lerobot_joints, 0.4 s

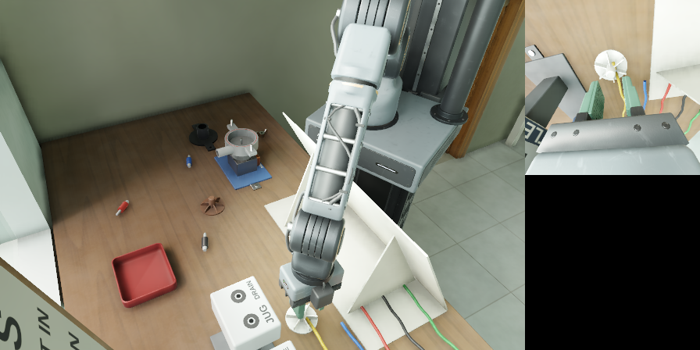R joints -18 53 90 0 37 -45, 541 152 69, 1 0 -100, -89 45 -1, 32. Torso joints 575. Base. Camera 904 331 722, -59 -47 -66, -62 78 1
{"j1.pos": -17.6, "j2.pos": 52.8, "j3.pos": 90.0, "j4.pos": -0.2, "j5.pos": 36.8, "j6.pos": -45.4, "grip.pos": 34, "t1.pos": 575.1, "forward.pos": 0.0, "left.pos": 0.0, "turn_left.pos": 0.0}

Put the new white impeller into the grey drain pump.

{"j1.pos": -16.6, "j2.pos": 57.1, "j3.pos": 89.4, "j4.pos": 0.2, "j5.pos": 32.8, "j6.pos": -46.6, "grip.pos": 34, "t1.pos": 575.1, "forward.pos": 0.0, "left.pos": 0.0, "turn_left.pos": 0.0}
